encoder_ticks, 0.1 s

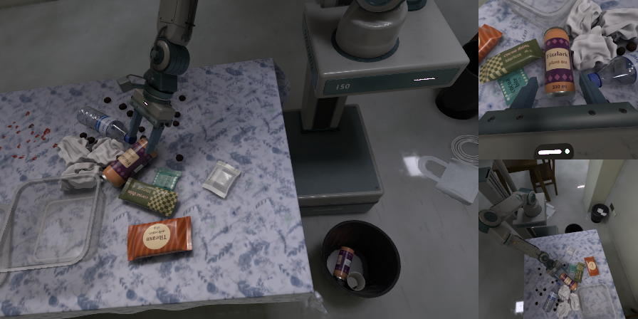R joints 115 62 50 108 -147 14 -87, 274 -591 819, 50 -52 -69, -72 -69 0, 67. Torso joints 492. Camera 678 -284 1397, -49 -8 -87, 2 99 -11
3358,2750,2622,3276,377,2211,1057,67,492

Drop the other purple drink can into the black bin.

3352,2814,2635,3243,395,2236,996,67,493
